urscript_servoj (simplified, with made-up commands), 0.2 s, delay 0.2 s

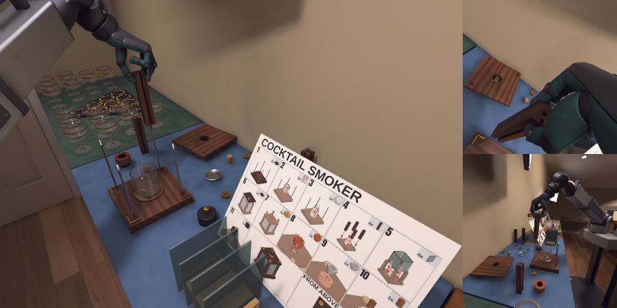R joints -30 110 164 -25 -82 42, 688 290 1222, 0 0 -100, 97 -25 0, 22, tips 15 27 122, 24 64 123, 6 64 123, -8 29 64, -17 31 57. Torso joints 706. Base. Camera 266 -362 1457, 65 52 -56, 61 -79 -2
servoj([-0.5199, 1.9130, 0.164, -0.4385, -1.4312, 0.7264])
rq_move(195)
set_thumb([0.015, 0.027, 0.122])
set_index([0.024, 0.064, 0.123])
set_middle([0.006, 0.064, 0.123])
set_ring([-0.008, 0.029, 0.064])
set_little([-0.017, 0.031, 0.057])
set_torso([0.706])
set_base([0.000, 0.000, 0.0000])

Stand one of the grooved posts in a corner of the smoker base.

servoj([-0.5191, 1.9024, 0.159, -0.4387, -1.4215, 0.7300])
rq_move(235)
set_thumb([0.019, 0.055, 0.111])
set_index([0.021, 0.048, 0.119])
set_middle([0.005, 0.054, 0.119])
set_ring([-0.008, 0.029, 0.063])
set_little([-0.016, 0.031, 0.058])
